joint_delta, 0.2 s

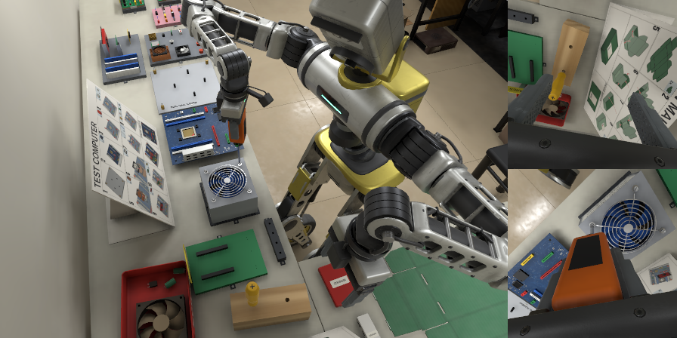R joints 106 50 -86 134 -72 94 -53, 291 -151 249, 0 0 -100, 66 75 0, 42. L joints 130 79 -99 118 107 -104 27, 347 335 331, 16 -5 -99, 26 97 0, 88. Torso joints 419. Base. Camera 609 482 996, -31 -52 -80, -86 51 -1

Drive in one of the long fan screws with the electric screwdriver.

R491503492505485493500490 L500497500497501500500500 B500500500
